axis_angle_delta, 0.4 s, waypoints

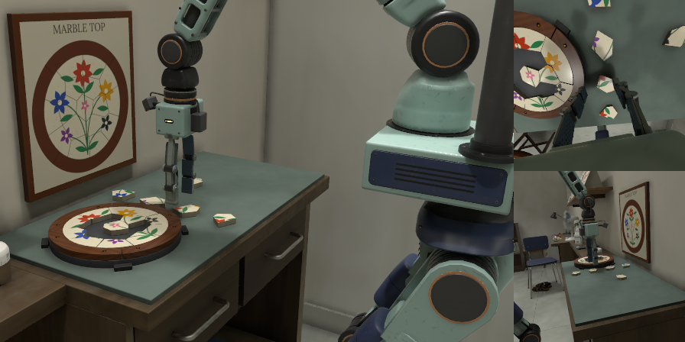R 493 90 71, 1 0 -100, 13 -99 0, 60. Base. Camera -116 1009 468, 41 -86 -31, -90 -44 4

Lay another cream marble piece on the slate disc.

position: -0.6 -1.7 -0.8; rotation: 0.02 -0.01 -1.00 9.7
